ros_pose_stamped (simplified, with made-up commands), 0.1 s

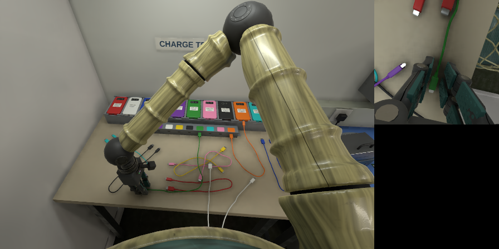R 490 93 821, -4 -12 -99, -95 30 0, 22. Base. Camera 130 -16 1495, 70 -14 -70, -19 -98 0
pose: {position: {x: 0.4895, y: 0.0928, z: 0.8211}, orientation: {x: 0.590, y: -0.805, z: 0.036, w: 0.050}}
gripper: {position: 0.0216}
base: {forward: 0.0000, left: 0.0000, turn_left: 0.000}

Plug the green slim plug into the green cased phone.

pose: {position: {x: 0.4897, y: 0.0926, z: 0.8189}, orientation: {x: 0.590, y: -0.805, z: 0.037, w: 0.050}}
base: {forward: 0.0002, left: 0.0000, turn_left: 0.000}
